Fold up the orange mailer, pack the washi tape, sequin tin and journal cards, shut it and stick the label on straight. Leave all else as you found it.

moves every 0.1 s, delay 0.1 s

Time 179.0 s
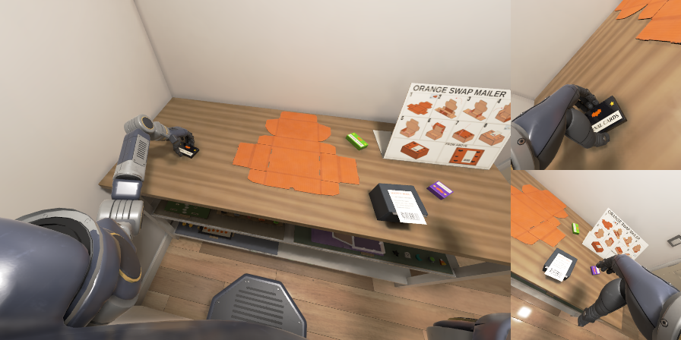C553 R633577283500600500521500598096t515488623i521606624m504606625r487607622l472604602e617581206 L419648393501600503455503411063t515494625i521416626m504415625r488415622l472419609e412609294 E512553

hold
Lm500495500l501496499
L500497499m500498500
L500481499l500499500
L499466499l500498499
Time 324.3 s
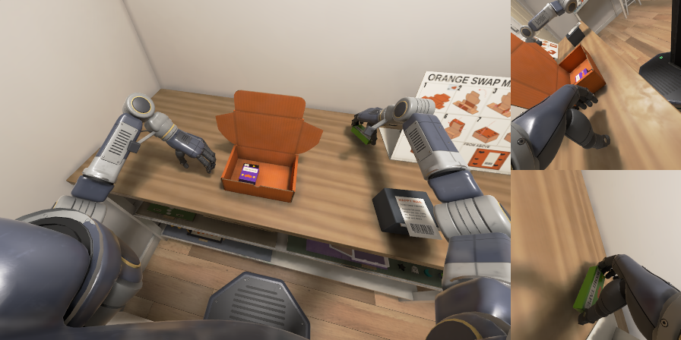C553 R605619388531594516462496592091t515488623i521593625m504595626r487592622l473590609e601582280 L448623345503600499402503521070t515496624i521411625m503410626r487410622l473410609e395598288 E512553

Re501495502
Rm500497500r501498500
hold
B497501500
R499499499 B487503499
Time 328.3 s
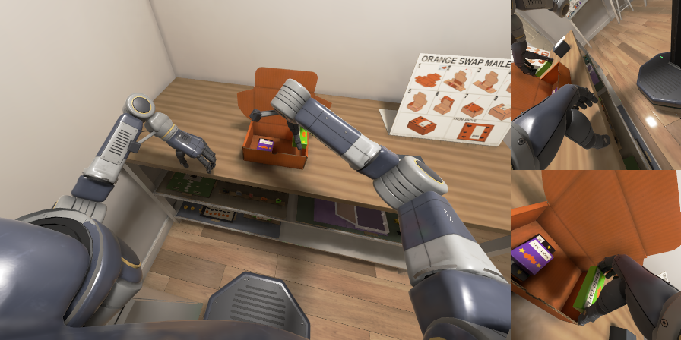C553 R532606370535594496519497598091t515489623i521594625m504595626r487593622l473590609e570577300 L448623345503600499402503521070t515496624i521411625m503410626r487410622l473410609e396598288 E512553

hold
hold
hold
hold
R500500499
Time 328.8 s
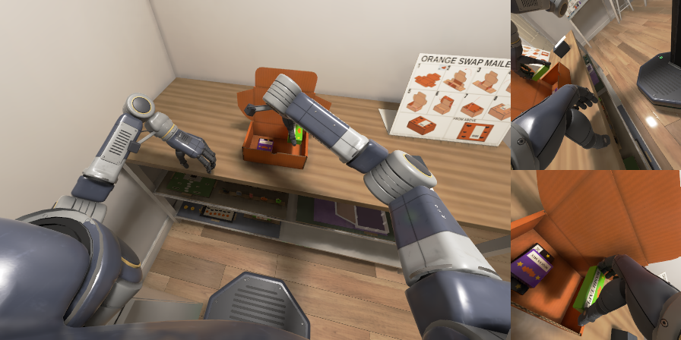C553 R532605372535594497519496598091t515489623i521594625m504595626r487593622l473590609e570577300 L448623345503600499402503521070t515496624i521411625m503410626r487410622l473410609e396598288 E512553

hold
R501500499
hold
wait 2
R495514501
R491529504500499500500
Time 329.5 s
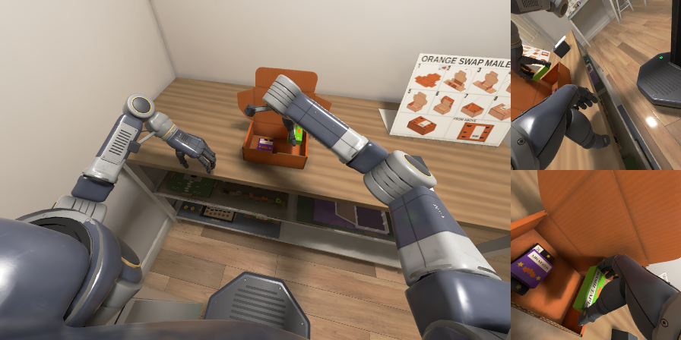C553 R532606372535594497519496598091t515489623i521594625m504595626r487593622l473590609e569578300 L448623345503600499402503521070t515496624i521411625m503410626r487410622l473410609e396598288 E512553

R493535503
R498532500
R501530498
R502528498e500511496
R501522499
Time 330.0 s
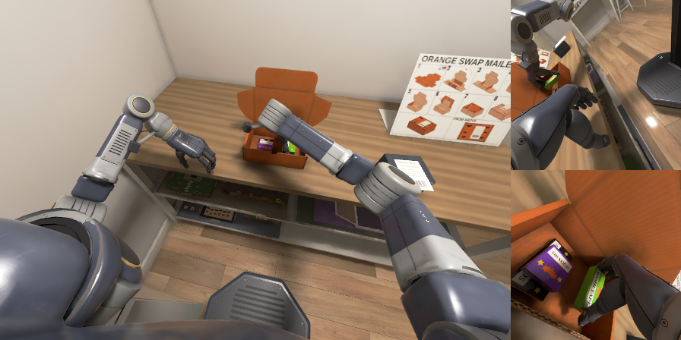C553 R529624373535594497518496598091t515489623i521594625m504595626r487593622l473590609e567586298 L448623345503600499402503521070t515496624i521411625m503410626r487410622l473410609e396598288 E512553

R500514499
hold
hold
R501500499
hold
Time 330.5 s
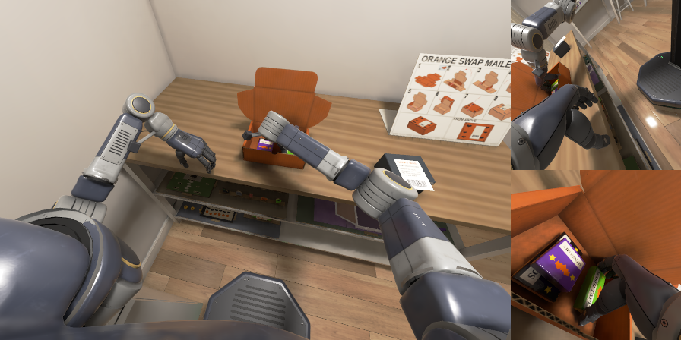C553 R529629373535594497518496598091t515488623i521594625m504595626r487593622l473590609e567587297 L448623345503600499402503521070t515496624i521411625m503410626r487410622l473410609e396598288 E512553

Rt500512503i499488500m500497500
Rt500504501i500496500m500499500r500499500
R501497498t500499500i500501500m500501500r500501500l500501500
R501490495t500498499i500503500m500503500r500503500
R500481493t500497499i500504500m500504500r500504500
R499470491t500496498i500504500m500505500r500505500l500504499
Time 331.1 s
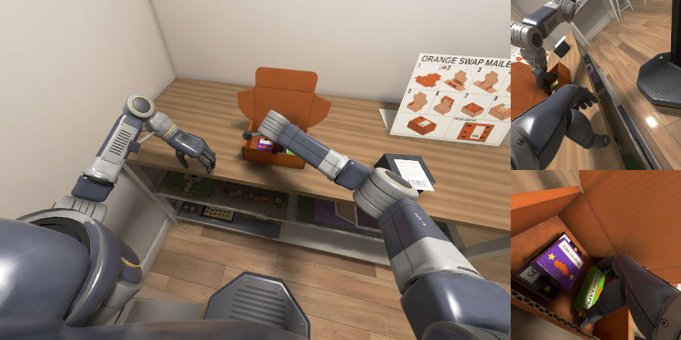C553 R529627372535594497518496598096t515486622i521596625m504597626r487595622l473591609e568587297 L448623345503600499402503521070t515496624i521411625m503410626r487410622l473410609e396598288 E512553

R498462490t500499499i500508499m500508500r500511500l500511495
R499456490t500501500i500507499l500512495e503481506
R499457490l499510495e502478507
R500472493t500501501
Rt500502501l499502499
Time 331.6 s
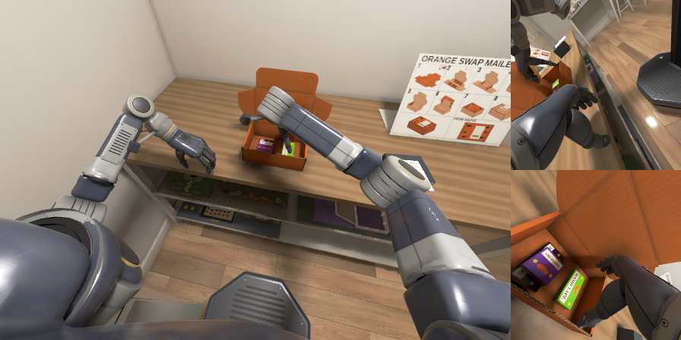C553 R528606368535594498518496598096t515486622i521606624m504605626r487606622l472603603e569578300 L448623345503600499402503521070t515496624i521411625m503410626r487410622l473410609e396598288 E512553

R501499499
hold
R502498498501500502500t500503501i500498501m500497499r500496500l500497502 L502497500501498499500t500495500i500504500m501504500r500504500l500503500
R512495494503501512500t500510501i500490501m500489499r500489500l501491505 L512483508503489496500t500488500i500512500m501512500r500512500l500511500
R524491490506502523500t500512501i500490501m500489500r500489500 L522468518505479493500t500488500i500512500
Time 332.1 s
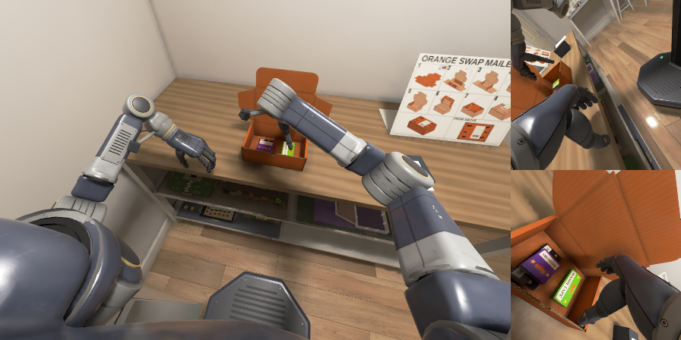C553 R529605367532595498518496598096t515489623i521605625m504603625r487604622l472603603e573580298 L449622345504600500402504518066t515494624i521413625m504413626r487412622l473413610e396598288 E512553

R531489487508502528500t500514500i500489500m500487500r500489500l500491504 L528461522506474491500t500489500i500511500m500512500r500511500l499506499
R531489486508502528500t500512500i500489500m500488500r500489500l500491503 L528460522506473490500t500495500i500502500m500502499l499503499e503500504
R528489487508503528500t500513500i500488500m500488500r500489500l500491502 L527461521506474490500t501482496i500509498m500505498e502498505
R527489487507503528500t500514500i500488500m500488500r500488500l500488501 L526461522507474490500t500498500i500502500m500502500
R528490487507502527500t500512500i500488500m500488500r500488500l500487500e517532459 L527461522507473490500t501489498i500508499m500506499
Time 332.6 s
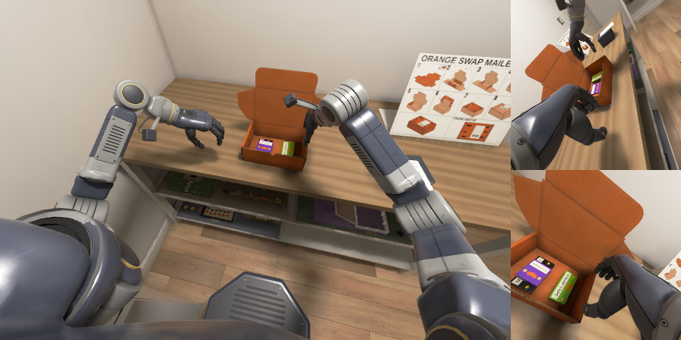C553 R542599361481597512526493596059t515510624i521584625m504583625r487585622l473587609e591597280 L463601358517597516406521472032t515474623i521428625m504425624r487426622l473424609e397598291 E512553

R529491487508502527500t500504500i500498500m500499500r500494500l500494500e510532458 L528461522506473490500t500507502i500498501m500500501
R529491487508502528500t501517497i500491499m500496499r500495500l500496500e502533460 L529462522507473491500
R528492488508502528500t500502500i500496500m500498500e495531463 L528462522507473491500
R527492491508502528500t501512498i500491499m500494499 L528461522507474490500i500498500
R526492498508503528500t500494501i500501500m500498500 L528461522507474490500
